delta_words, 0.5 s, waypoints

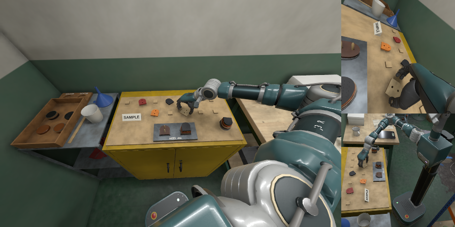R 85 515 445, 0 100 0, -80 0 60, 59, tips 15 11 125, 24 85 125, 6 85 125, -10 40 66, -21 40 59. Base. Head -27 51. Camera 562, 0 78 63, 100 0 0

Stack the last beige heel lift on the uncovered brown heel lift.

R down 20 close 12t500501500i500487500m500488500r500500501l500499500 B500500500
